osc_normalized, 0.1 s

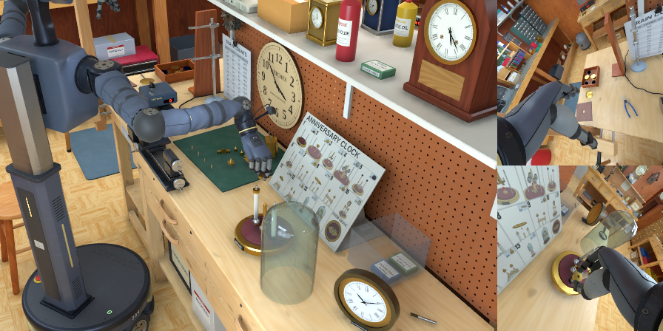R 145 -752 175, -1 -1 -100, -51 -86 1, 7, tips 15 33 124, 15 64 125, 7 45 63, -10 42 56, -22 42 51. L 540 175 457, 0 0 -100, -100 0 0, 96, tips 15 12 123, 21 -106 124, 4 -106 125, -13 -107 122, -28 -104 102. Base. Camera -1114 -1381 1111, 74 40 -54, 48 -88 0

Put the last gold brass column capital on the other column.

[-0.103, -0.092, 0.044, 0.000, 0.000, 0.000, 1.00, 0.000, 0.000, 0.000, 0.000, 0.000, 0.000, 0.000, 0.000, 0.000, 0.000, 0.000, 0.000, 0.000, 0.000, 0.000, 0.000, 0.000, 0.000, 0.000, 0.000, 0.000, -1.00, 0.000, 0.000, 0.000, 0.000, 0.000, 0.000, 0.000, 0.000, 0.000, 0.000, 0.000, 0.000, 0.000, 0.000, 0.000, 0.000, 0.000, 0.000]
